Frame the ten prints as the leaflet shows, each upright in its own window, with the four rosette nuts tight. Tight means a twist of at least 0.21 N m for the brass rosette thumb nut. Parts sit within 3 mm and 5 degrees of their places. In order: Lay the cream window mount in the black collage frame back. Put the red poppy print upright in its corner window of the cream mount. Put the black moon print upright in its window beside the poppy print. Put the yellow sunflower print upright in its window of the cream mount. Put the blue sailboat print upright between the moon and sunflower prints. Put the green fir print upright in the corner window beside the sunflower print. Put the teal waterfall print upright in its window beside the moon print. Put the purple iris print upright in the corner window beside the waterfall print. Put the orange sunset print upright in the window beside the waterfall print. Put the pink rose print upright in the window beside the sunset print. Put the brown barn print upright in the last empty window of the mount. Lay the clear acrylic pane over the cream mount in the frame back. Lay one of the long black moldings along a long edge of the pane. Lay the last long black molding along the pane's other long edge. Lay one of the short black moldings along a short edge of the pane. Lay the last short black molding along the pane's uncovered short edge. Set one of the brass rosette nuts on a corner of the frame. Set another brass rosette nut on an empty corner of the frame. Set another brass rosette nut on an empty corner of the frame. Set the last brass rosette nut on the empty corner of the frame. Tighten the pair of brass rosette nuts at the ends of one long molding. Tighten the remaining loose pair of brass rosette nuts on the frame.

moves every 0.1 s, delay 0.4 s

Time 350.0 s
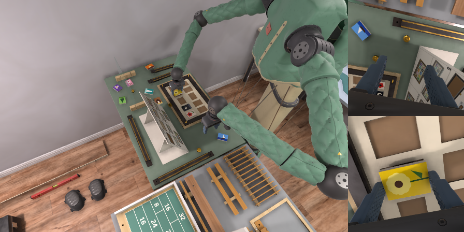C556 R511811514502600508588494547067e557720622 L553737386500600500411500455057e648678303

R501502501502500502500
R501505500503500503500
R501503498
R500500497
R500501498496500501500
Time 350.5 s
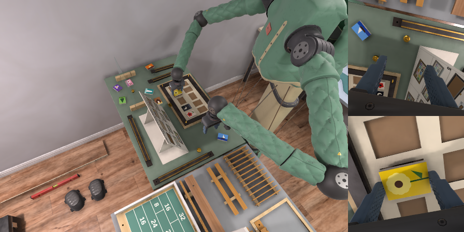C556 R511811514501600509588495547067e557720621 L553737386500600500411500455057e648678303

R501503501492500501500
R502502503492500501500
R502500503
hold
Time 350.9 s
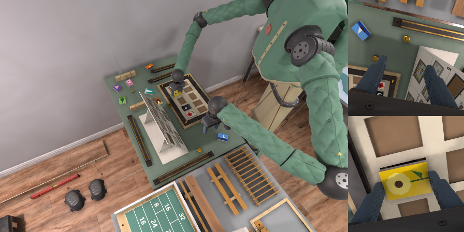C556 R510813513500599511588495547067e557721620 L553737386500600500411500455057e648678303

hold
hold
hold
R501499502500500500510
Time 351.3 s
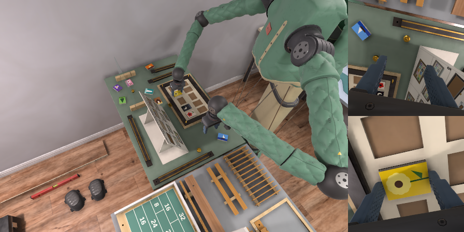C556 R511814514499600502588500547067e560722624 L553737386500600500411500455057e648678303

R501499502500500500507
hold
hold
R501497501
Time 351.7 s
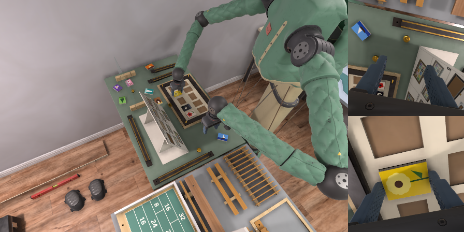C556 R511814514499600502588500547067e560722624 L553737386500600500411500455057e648678303

R501490501e494495498
R500480501
R500465501
R501453500
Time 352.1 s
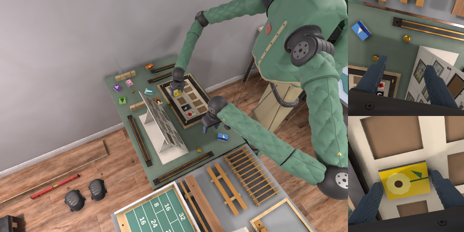C556 R511814514499600502588500547074e560722624 L553737386500600500411500455057e648678303

R502446500499500499500
R502445500
R501446501498500499500
R501451500e491480504
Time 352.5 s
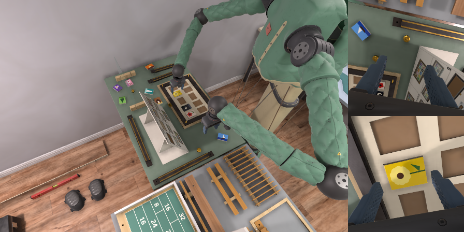C556 R510800514498600502588500547074e558716627 L553737386500600500411500455057e648678303

R500460501
R501472501
R502487501500500499500
hold
